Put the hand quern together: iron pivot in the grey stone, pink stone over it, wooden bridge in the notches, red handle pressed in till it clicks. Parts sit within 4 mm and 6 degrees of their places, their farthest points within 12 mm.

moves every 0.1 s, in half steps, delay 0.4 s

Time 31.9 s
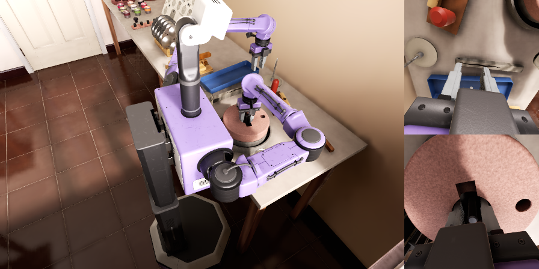C549 R549703448500600500599500517033e583650371 L568675515501600500409501458037e485629521

R521412442e509446443 L627524428500522500500
R531422410e518454411 L625546428500526500500
R541436383e522464383 L613568432500528500500
R546450368e521478367 L586582449500526500500
R548460360e514486355 L557584467499522498500
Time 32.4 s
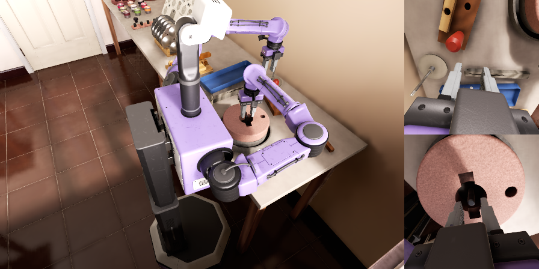C549 R550690446500600500599500516033e582643370 L583676508500600500406500466037e497626517

R548466357e505494351 L532570483501516497500
R548468357497500499500e494498349 L514550492501512497500
R547470358e483504351 L505528497
R548472360e472506355
R543474375e468508372
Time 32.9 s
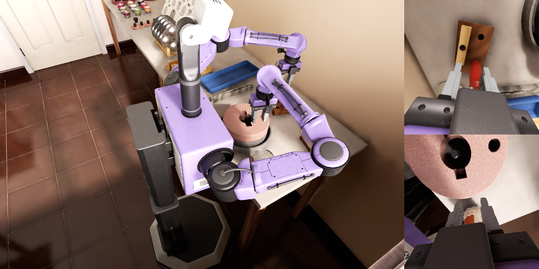C549 R558679424500600501599500516033e586636349 L601688498499600500402499482037e517631506

R535480396e467508393
R524486424e473508425
R516490450
hold
hold
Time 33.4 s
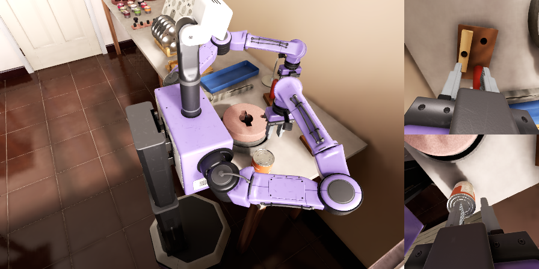C549 R567673399500600501599500516033e584637321 L602693497500600500401500486037e519634506

hold
hold
hold
L510514496
L519532493500498500500
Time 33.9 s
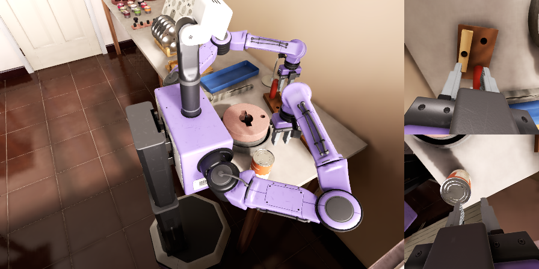C549 R570671391500600500599500516033e580638310 L602693497500600500401500486037e519634506

L528558488
L529576487
L523578491
L513570494e515540498
L505554497e507532503
L502538499499500498500e505524504
L500524500
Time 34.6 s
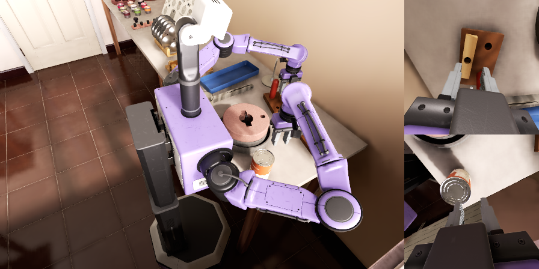C549 R570671391500600500599500516033e580638310 L606700496499600500401500485037e523637504

hold
hold
hold
hold
L500500500500500500463
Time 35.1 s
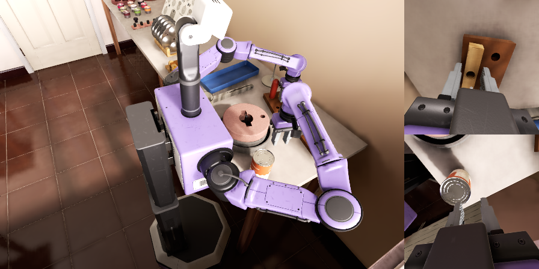C549 R570671391500600500599500516033e580638310 L607710495500600500401500485037e525643504

hold
hold
hold
hold
hold
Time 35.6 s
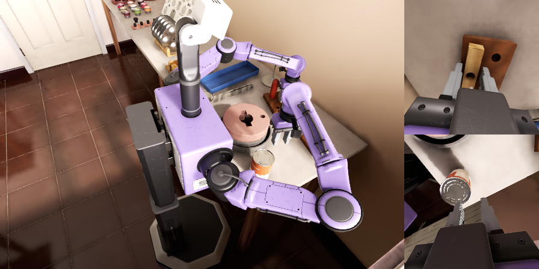C549 R570671391500600500599500516033e580638310 L607711495500600500401500485023e525643504

L500480500
L500456500
L500420500502500499500
R499500498 L498390501503500501500
L496364498
L494352494504498502500e492442479
L481352481
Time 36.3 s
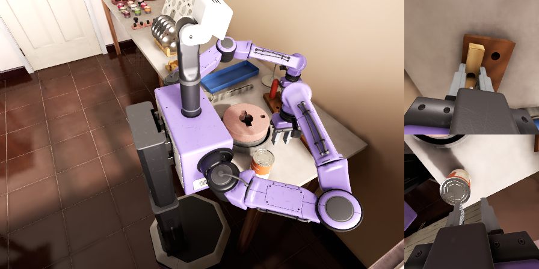C549 R570671391500600500599500516033e580638310 L607708495500600500401500485023e525642504

L464360468506498501500
L439384446
L417414427506500501500
L399452409e434446522
L390484401504498502500e433456525
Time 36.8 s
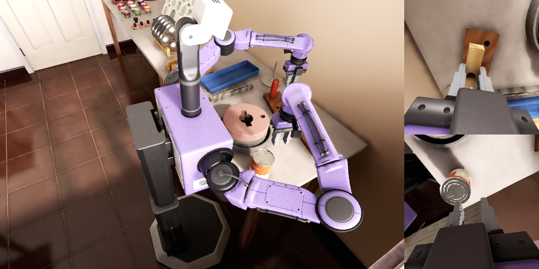C549 R570672391500600500599500516033e580638310 L606683494500600502401500484023e523632501

L385506397504498502500e438466524
L384518396e446470519
L383524394502500503500e452472513
L383528394502500503500e459474506
L384532396e467474499
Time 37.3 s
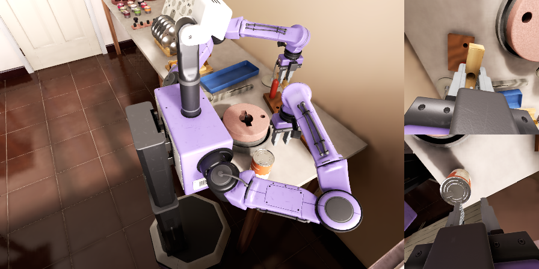C549 R570672390500600500599500516033e580638310 L590669479500600505401501484023e513620503

L389536400e475476494
L401538413503498501500e485480491
L418540428
L443538450
L467532469501500502500
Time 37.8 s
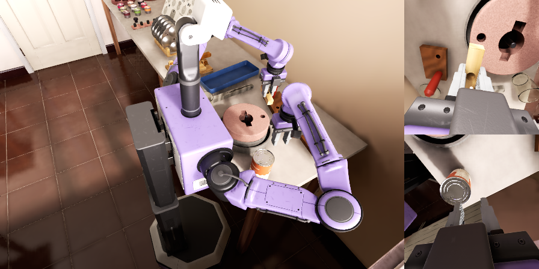C549 R570672390500600500599500516033e580638310 L569674459499600508401501484023e503614506

hold
hold
L497504499
hold
hold
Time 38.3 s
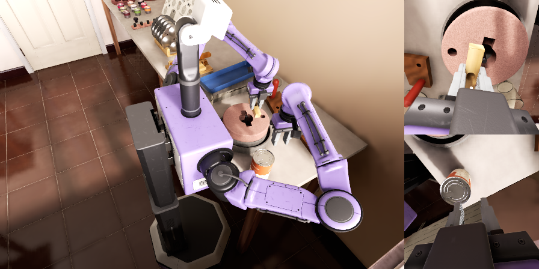C549 R570671390500600500599500516033e580638310 L557680448499600509401500483023e502611504

hold
L486506497
L471512495
L463520493
L463526493
L474532495
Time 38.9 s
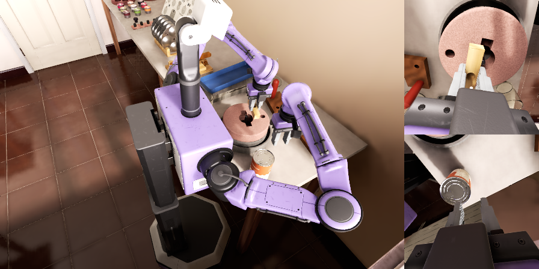C549 R570672391500600500599500516033e580638310 L556681447498600509401500483023e502611504

L483536496
L493532500501500502500
L497528499e512514504
L498522501498500501500
L498520504497500499500
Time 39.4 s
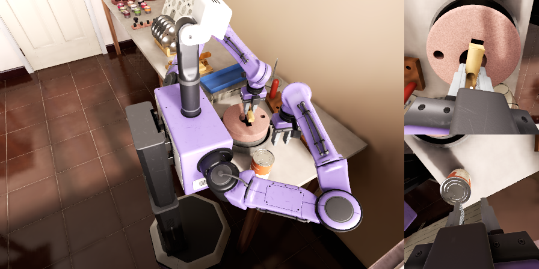C549 R570671391500600500599500516033e580638310 L550686446499600509401500483023e500611505

L499518506496500498500
L499518503
L500516500
L500514496
L500516496498500501500
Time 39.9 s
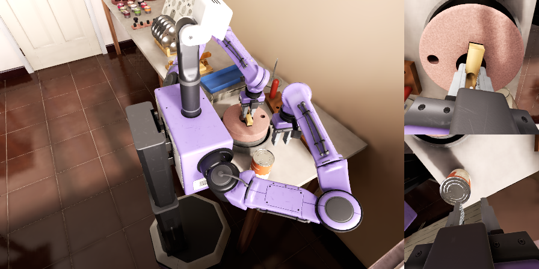C549 R570672390500600500599500516033e580638310 L550691446498600509401500483023e502614506

L500520496496500500500
L501524497491500501500
L499526498488500500500
L500530500488500500500
L498530501490500499500
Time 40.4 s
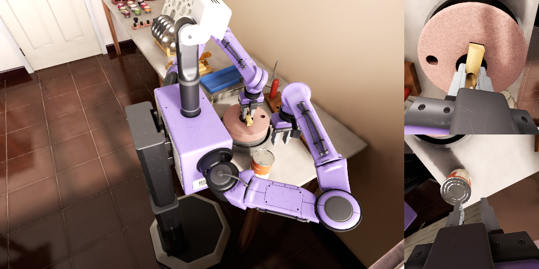C549 R570671391500600500599500516033e580638310 L550692447499600508401501483023e502615507

L499528503493500500500
hold
L501512502
L501506502500500500500
hold
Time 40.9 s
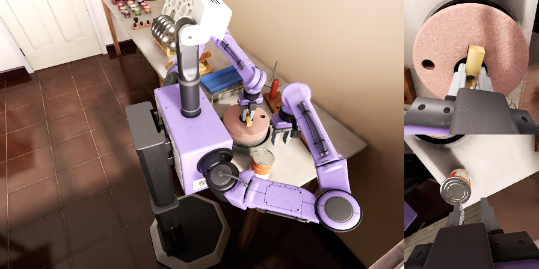C549 R570671390500600500599500516033e580638310 L549696446500600500401500483023e501619511

hold
hold
hold
L501504502500500500510
L501504502500500500506
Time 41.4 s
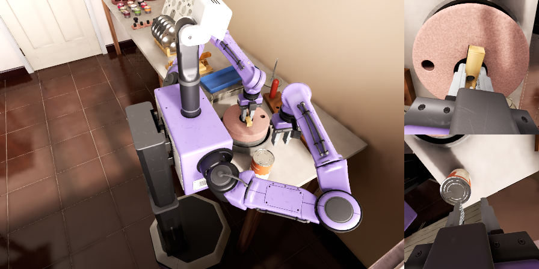C549 R570671390500600500599500516033e580638310 L549696446500600500401500483023e500620511

hold
hold
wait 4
L500490496
L502480487
L502468477
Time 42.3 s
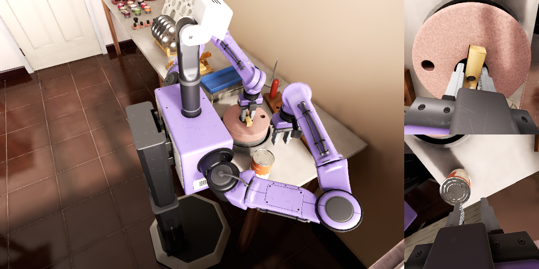C549 R570672391500600500599500516033e580638310 L550697447500600499401500483029e500620511

L504464469501500502500
L504464465e518480475
L503470467
L502480477
hold
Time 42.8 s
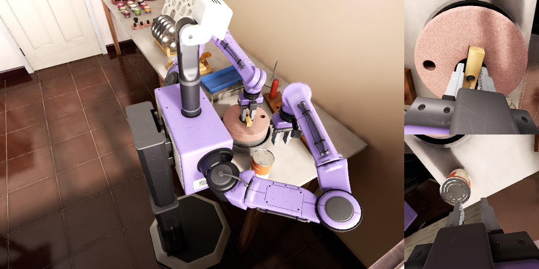C549 R570671391500600500599500516033e580638310 L550694445500600500401500483029e500618510

hold
hold
L500498500
hold
L500500500500500500479
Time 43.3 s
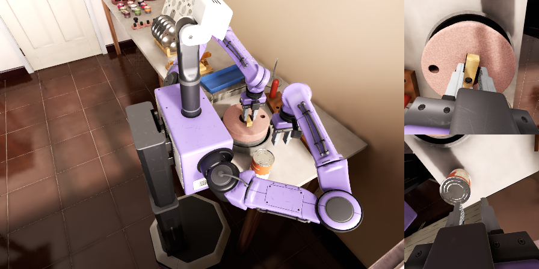C549 R570672390500600500599500516033e580638310 L550689440500600500401500483029e503615506

L500504500
L500510500
L500516500
L500522500
L500524500
L500524500
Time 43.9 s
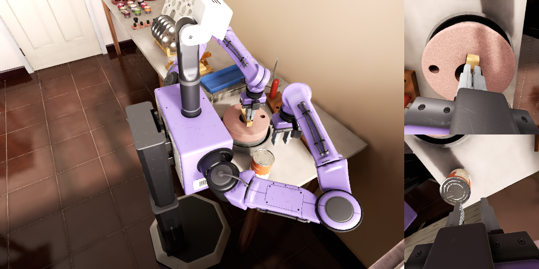C549 R570671390500600500599500516033e580638310 L550689440500600500401500483006e503615506

L498526501
L498532501
hold
hold
L500518504
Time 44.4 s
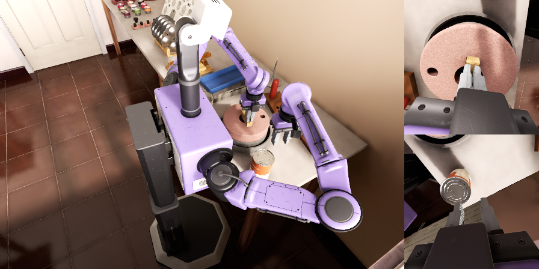C549 R570671390500600500599500516033e580638310 L551692440500600500401500483006e504616506

L500512504
L500510504
hold
hold
hold
